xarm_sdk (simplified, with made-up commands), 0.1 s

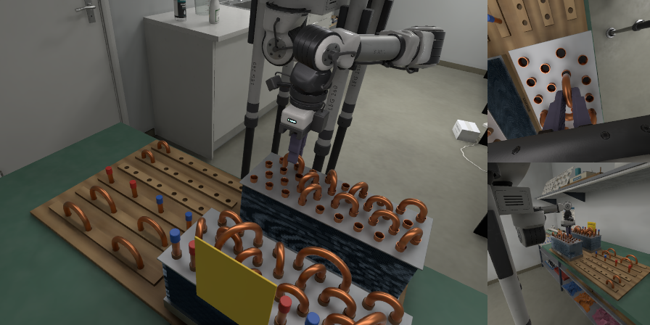R 584 227 220, 0 0 -100, -100 -1 0, 12. Base. Camera 1113 415 596, -69 -41 -59, -55 83 7
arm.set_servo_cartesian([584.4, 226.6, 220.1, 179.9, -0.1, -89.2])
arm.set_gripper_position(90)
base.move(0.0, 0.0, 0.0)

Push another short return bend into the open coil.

arm.set_servo_cartesian([584.6, 225.8, 218.7, 180.0, -0.1, -89.2])
arm.set_gripper_position(0)
